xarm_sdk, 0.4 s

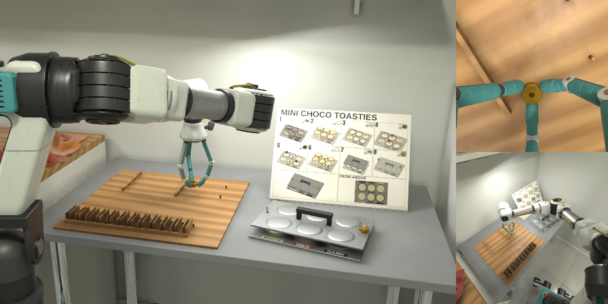R 613 -348 811, 0 0 -100, -95 -31 0, 21, tips 0 -17 198, 14 8 198, -14 8 199. Base. Camera -870 -398 1421, 95 -4 -32, -3 -100 1
arm.set_servo_cartesian([612.6, -348.0, 810.7, 180.0, 0.1, -71.7])
arm.set_gripper_position(100)
arm.move_thumb(0.0, -17.1, 198.2)
arm.move_index(14.5, 8.1, 198.4)
arm.move_middle(-14.1, 8.3, 198.6)
base.move(0.0, 0.0, 0.0)

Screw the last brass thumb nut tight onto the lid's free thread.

arm.set_servo_cartesian([554.2, -410.7, 849.2, 180.1, 0.0, -76.4])
arm.set_gripper_position(27)
arm.move_thumb(0.0, -9.3, 195.9)
arm.move_index(2.6, 2.0, 194.4)
arm.move_middle(-2.1, 1.4, 194.2)
base.move(0.1, 0.0, 0.0)
